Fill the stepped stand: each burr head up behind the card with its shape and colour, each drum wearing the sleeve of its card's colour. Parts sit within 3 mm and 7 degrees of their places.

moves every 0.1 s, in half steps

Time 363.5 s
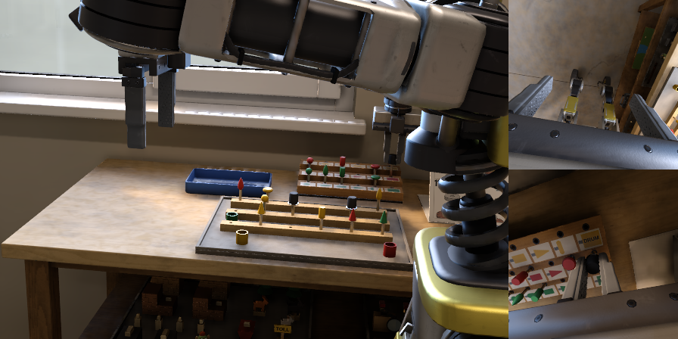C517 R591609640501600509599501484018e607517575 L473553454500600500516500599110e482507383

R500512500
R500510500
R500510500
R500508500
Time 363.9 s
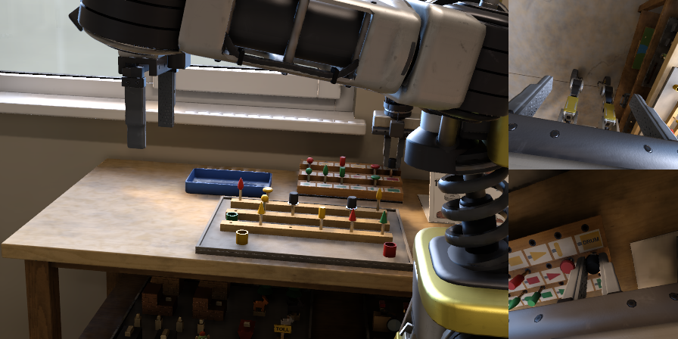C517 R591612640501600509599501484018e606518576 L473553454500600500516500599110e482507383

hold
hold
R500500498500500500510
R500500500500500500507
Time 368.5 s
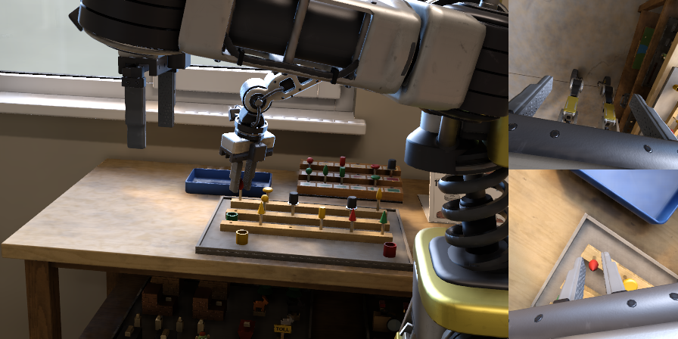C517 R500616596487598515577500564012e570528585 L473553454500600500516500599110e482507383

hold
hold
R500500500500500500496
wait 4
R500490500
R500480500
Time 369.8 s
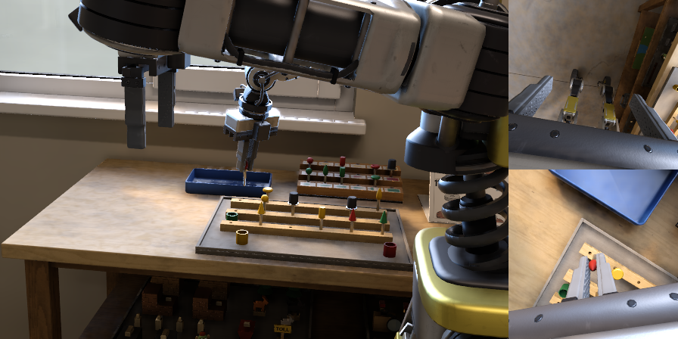C517 R503604599488598516580500560011e575524585 L473553454500600500516500599110e482507383

R554462552500522500500
R569478567500528500500
R578490572500532500500
R578496572500532500500e542486493
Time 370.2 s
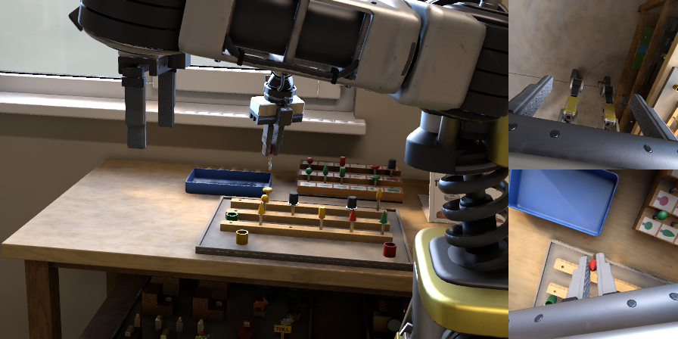C517 R518599613491598518591500542011e585518584 L473553454500600500516500599110e482507383

R578498574500534500500e534492493
R578500574500536500500e526494494
R578500572500534498500
R578502570500532498500
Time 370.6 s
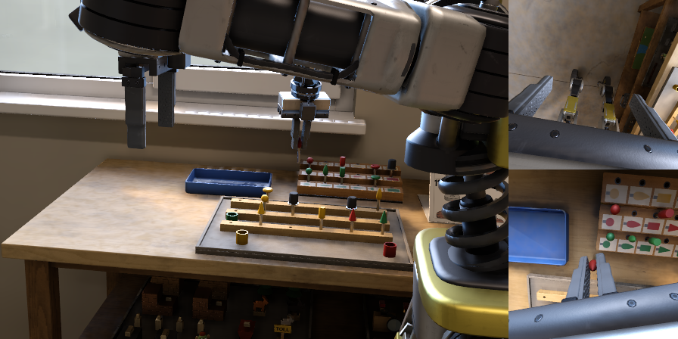C517 R535599629497598519599500517011e591517582 L473553454500600500516500599110e482507383

R571504567502528500500
R565508561502522500500
R554514552500516500500
R543520541500512500500
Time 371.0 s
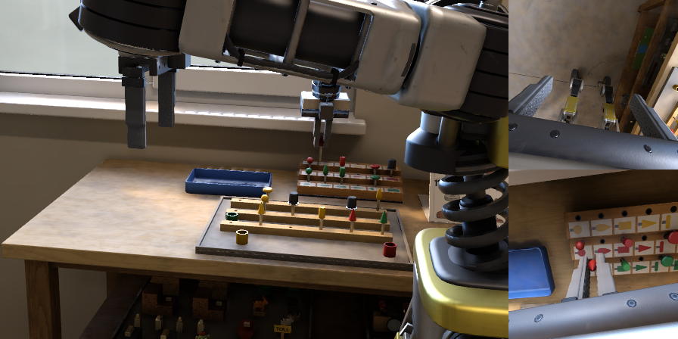C517 R548602642500598519600500501011e592516582 L473553454500600500516500599110e482507383

R528526528
R517528517502502500500
R509522507
R502514502
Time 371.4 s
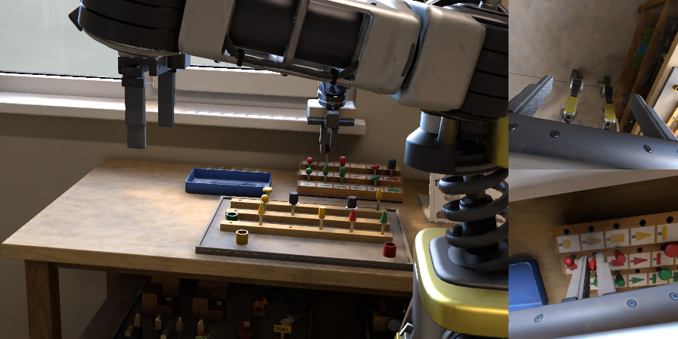C517 R552607645500598520600500499011e589518583 L473553454500600500516500599110e482507383

R500508498
hold
R500500500
hold
R498500500
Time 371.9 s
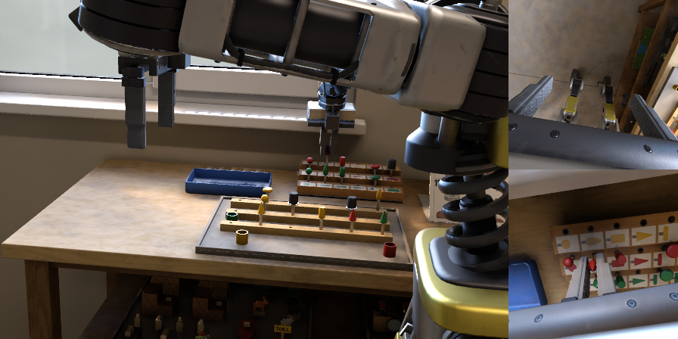C517 R552608645500598520600500499011e589518583 L473553454500600500516500599110e482507383

R498502498
R498504498
R498508500
R500510500
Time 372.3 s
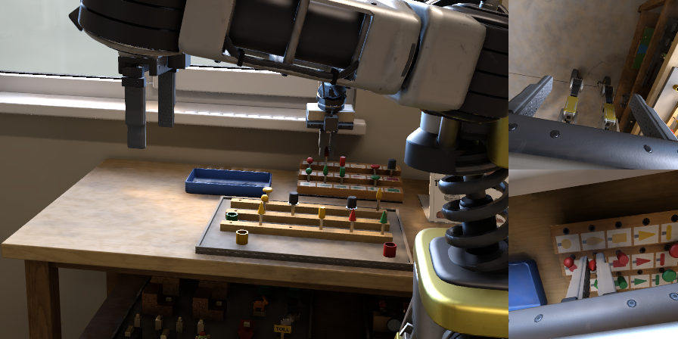C517 R551609645500598520600500499011e588519583 L473553454500600500516500599110e482507383

R500510500
R502510500
R500512500
R500512500
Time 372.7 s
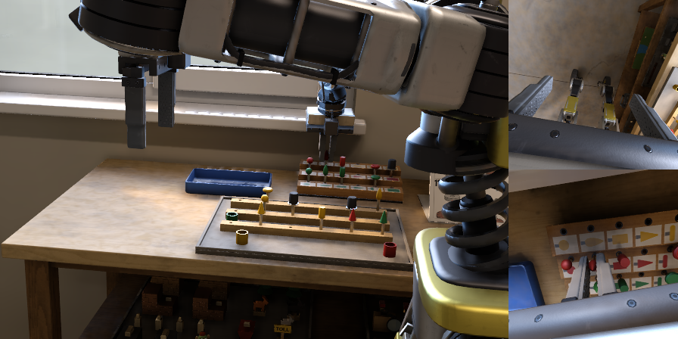C517 R552611645500598520600500499011e587519583 L473553454500600500516500599110e482507383

R500512500
R500510500
R500508500
R500506500
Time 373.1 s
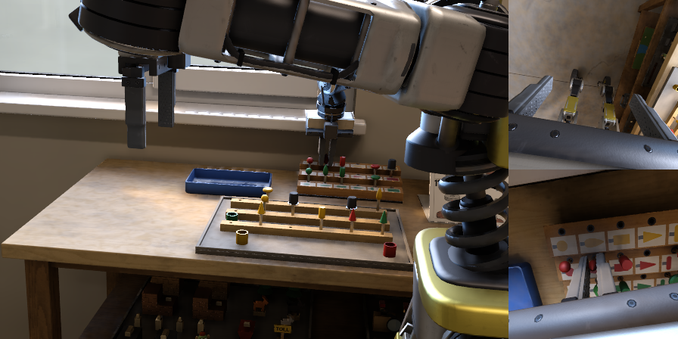C517 R551614645500598520600500499011e585520584 L473553454500600500516500599110e482507383

R500502500
hold
hold
R500500500500500500510
R500500500500500500508
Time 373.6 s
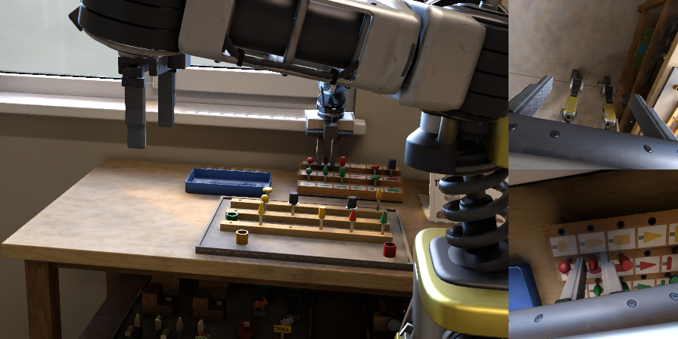C517 R551614645500598520600500499021e585520584 L473553454500600500516500599110e482507383

hold
hold
R500498500
R500488500
